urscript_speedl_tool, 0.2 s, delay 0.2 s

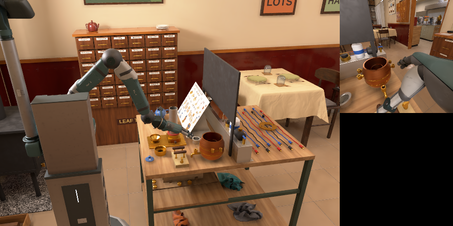R 65 779 1358, 45 73 51, 80 -7 -60, 96, tips 15 -22 118, 21 111 122, 4 110 124. Base. Camera 974, 0 43 90, 100 1 0

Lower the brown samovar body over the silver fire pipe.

speedl(in_tool([0.069, 0.089, 0.074, 0.19, -0.47, -0.47]), a=5)
rq_move(21)
set_thumb([0.000, 0.042, 0.018])
set_index([0.000, -0.029, -0.002])
set_middle([0.000, -0.039, -0.001])
set_base([0.000, 0.000, 0.00])
